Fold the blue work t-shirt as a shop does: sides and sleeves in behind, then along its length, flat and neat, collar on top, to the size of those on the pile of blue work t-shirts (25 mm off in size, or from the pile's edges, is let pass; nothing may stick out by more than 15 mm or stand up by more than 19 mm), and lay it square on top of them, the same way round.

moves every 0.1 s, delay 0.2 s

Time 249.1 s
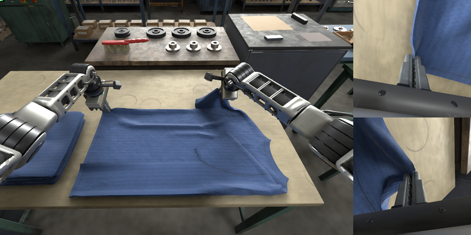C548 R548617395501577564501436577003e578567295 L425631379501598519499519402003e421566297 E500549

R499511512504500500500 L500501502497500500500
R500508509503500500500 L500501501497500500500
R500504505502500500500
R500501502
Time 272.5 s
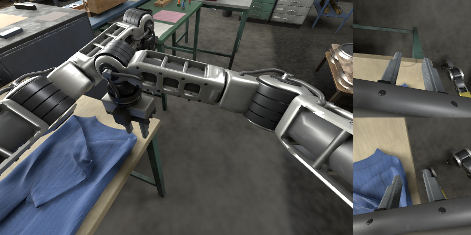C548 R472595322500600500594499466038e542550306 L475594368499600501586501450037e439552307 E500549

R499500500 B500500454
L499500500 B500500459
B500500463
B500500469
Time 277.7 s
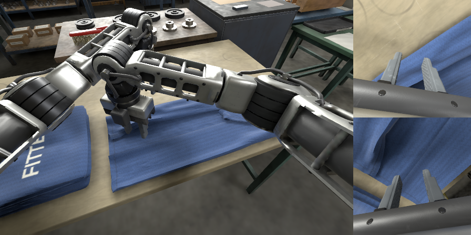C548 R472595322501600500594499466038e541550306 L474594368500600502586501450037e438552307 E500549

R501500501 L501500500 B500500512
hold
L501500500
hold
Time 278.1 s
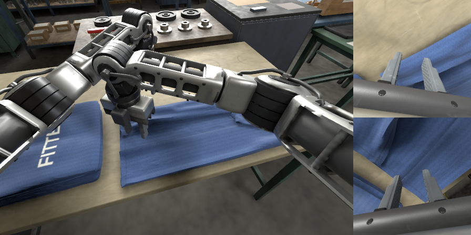C548 R472595322501600500594499466038e541550306 L475594368500600502586501450037e438552307 E500549

hold
R500500496500498500500 L496500496500497500500
R501500492500496500500 L492500492500495499500
R501500489500495499500 L488500489500493499500
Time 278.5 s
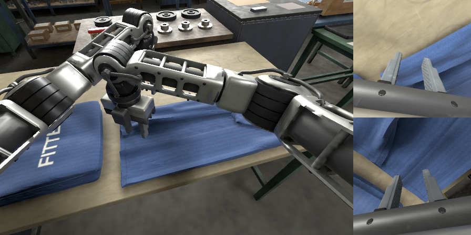C548 R472595322501600500594499466038e541550306 L475594368499600502586501450037e438552307 E500549

R501500488500495499500 L487500487500491499500
R501500487500494499500e502496502 L486501486499490499500e476505493
R501500487500493499500e503491503 L486501486499490498500e473500494
R500500486500493499500e501493502 L485500485499489498500e473500492
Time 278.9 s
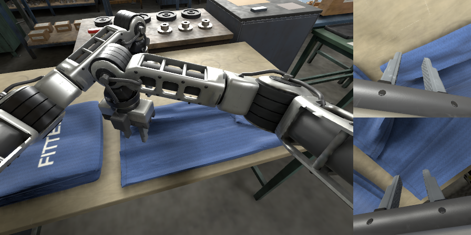C548 R472595318501600500596499473038e542550306 L470594364500600502591500459037e431556304 E500549

R499501485500492499500 L485501484499488498500e474501491
R498501485500491499500 L485501485499487499500e475499491
R498501486500491499500 L486501486499486499500e476498490
R498501487500491499500 L487501487500486498500e478497491
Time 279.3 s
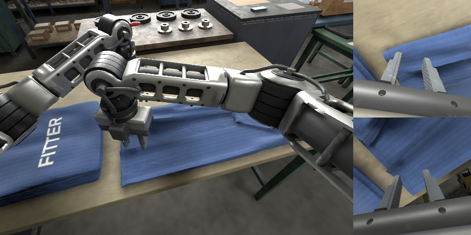C548 R472595312503600501599497484038e542548307 L464594357503600501597497475037e419557301 E500549

R497501488500491499500 L489502488499486498500
R496501489500491499500 L490502490499486498500
R495501491500491499500 L492502492500487498500
R495503493499492499500 L493503494500489498500
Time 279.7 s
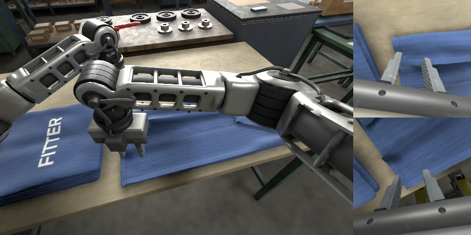C548 R471595306504600501600496498038e541548306 L458595351505600501600495497037e410556297 E500549

R495505494499492498500 L494505495499492498500
R494507494500492498500 L496507496499494498500
R493508495500493498500 L496509496500494499500
R494510496500494498500 L497509497500495499500
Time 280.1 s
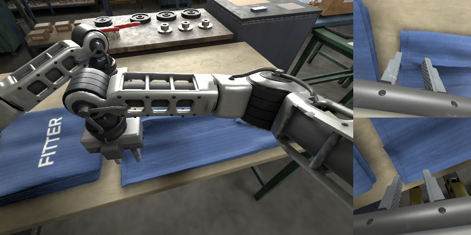C548 R469597302506600501599494511038e537548306 L455597348508600502599492513037e406558293 E500549

R495510497500495498500 L498510498500496499500
R495509497500495499500 L498509499500496499500
R495507498500496499500 L499507500500497499500
L500504500
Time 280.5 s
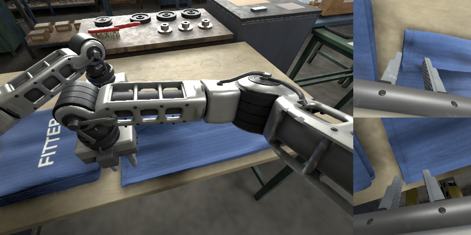C548 R466601300509600502597490521038e533549304 L454601347510600502597490521037e404561291 E500549

R499501500 L500501500500499500500
L500500500
hold
R500501500
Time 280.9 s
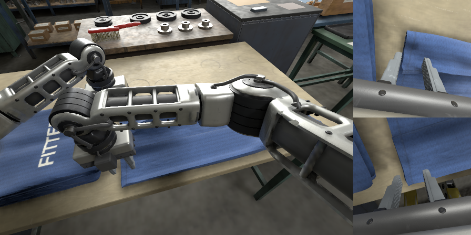C548 R465603300510599502597490524038e531549303 L453603347510599503596489524037e404562290 E500549

R500503500 L500503500
R500506500 L500506500
R500508500 L499508500
R500510499 L499510500
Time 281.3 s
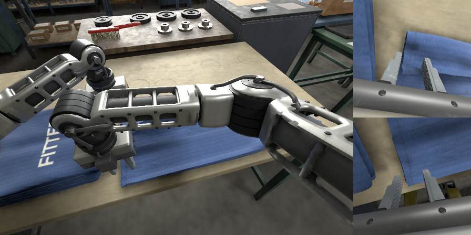C548 R465604300510599502597490524038e531549303 L453604347510599503596489525037e404562290 E500549

R500511499 L499512501
R500511500 L500512501
R500511500 L500511500
R499511500 L500510500
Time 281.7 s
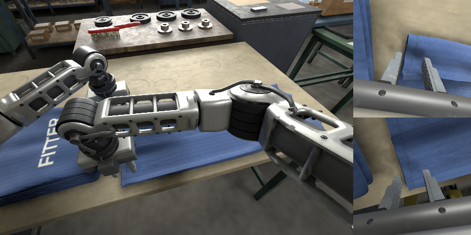C548 R465608300510599502597490524038e531551303 L453608347510599503596489524037e404563289 E500549

R499509500 L499509500
R500507499 L499507500
hold
L500502500
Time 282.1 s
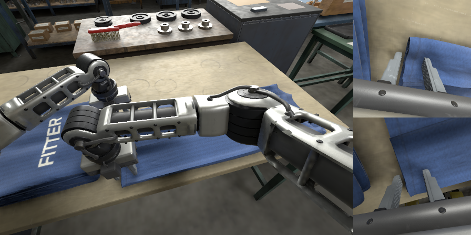C548 R465612300510599502597490524038e531553302 L453612347510599503596489524037e404565288 E500549

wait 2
R501502500500500500496 L501502501500500500497
R502502501500500500491 L502502501
R502501501 L502502501500500499493
R502501501500500499495 L503502501500500499490
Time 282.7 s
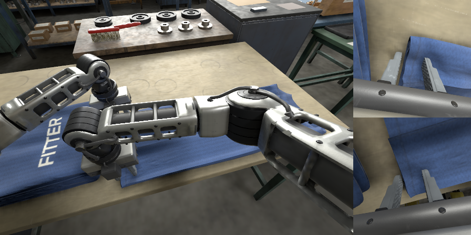C548 R465613300510599503597490524034e531554302 L453612347510599503596490525037e404565288 E500549

R503501501 L502502501500500500500
R503501501500500500496 L502502500500500500495
L502502500
R502502501500500500495 L502502500500500501496
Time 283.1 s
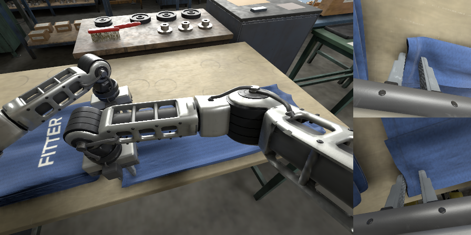C548 R465613300511599503596489524025e532553302 L454613348511599503596489524025e405565289 E500549

R503502501 L502502501
R503502501500500500495 L502502501499500500495
R503502501 L502502500
R502502501500500500497 L502502500500500500497
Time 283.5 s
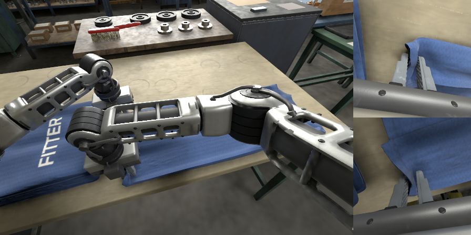C548 R466613300510599503596489524016e533553303 L454612348510599503596489524017e405565289 E500549

R503502502
R503502501499500500497 L502503501500500500497
R503502501 L503503501
R503502501500500500500
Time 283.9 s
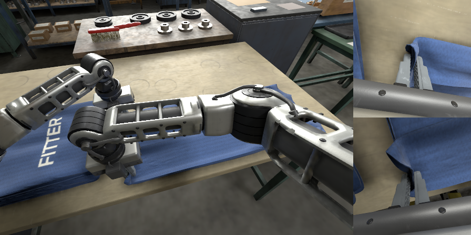C548 R467612300510599503596489524009e534553303 L455612348511599503596489524008e406565289 E500549

L502503500
R503502501 L502503500
R502502501500500500490 L502503501500500500490
hold
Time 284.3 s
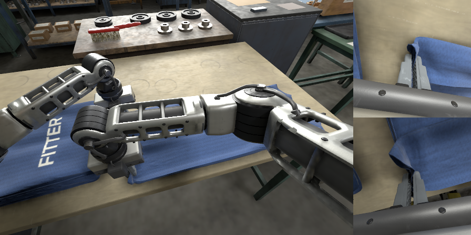C548 R468612300510599503596490524006e534553303 L456612348511599503596489524005e406565290 E500549

hold
hold
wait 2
R507494502 L506494501499500501500
R512486503499500501500 L511486503499500502500
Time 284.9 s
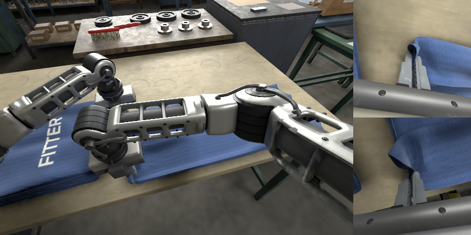C548 R468612301510599503596490524004e535553303 L456612349511599503596489524004e407565290 E500549

R516481504499500502500 L516481504
R518480505499500502500 L518480504500500502500
R521478506499500502500 L521478506499500503500
R523476506499500503500 L523476507499500503500
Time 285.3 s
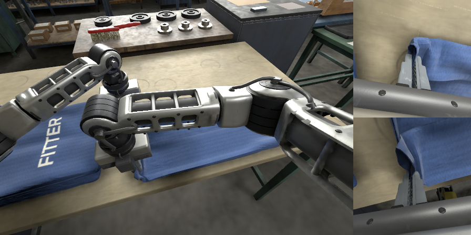C548 R474606302508600502597492524004e540551305 L462606349509600502597491525004e410563293 E500549

R525474506499500503500 L525473506499500503500
R526473506499500502500 L526472506499500503500e524480518
R527471507499500503500e532483503 L528471507500501503500e523470519
R528471507499500503500e534476502 L528470508500500503500e523465518
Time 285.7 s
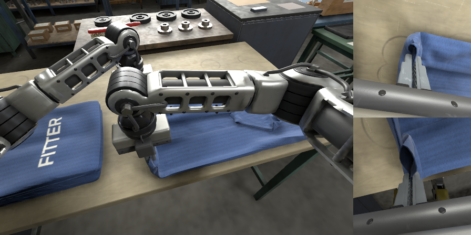C548 R484595304504600501597496524004e552547308 L472595352504600501597496525004e420558300 E500549

R529470507 L528470507e525465516
R529470507 L528471507500500501500e526471511
R528471507e527475497 L528471507
R527472507e527471496 L527472507
